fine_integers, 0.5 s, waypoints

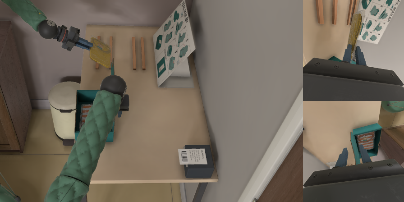R 746 0 1033, 2 26 -97, -100 5 0, 36. L 666 498 959, 89 -7 -46, 46 -3 89, 14. Camera 679 -881 2097, 16 65 -74, 99 -14 8
74601,6,103287,-20235,21282,2664,3603,66622,49784,95916,15962,14768,8965,1374

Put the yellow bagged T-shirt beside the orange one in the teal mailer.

74644,55,103248,-20238,21288,2662,3603,61068,45925,96337,16127,14949,8820,0
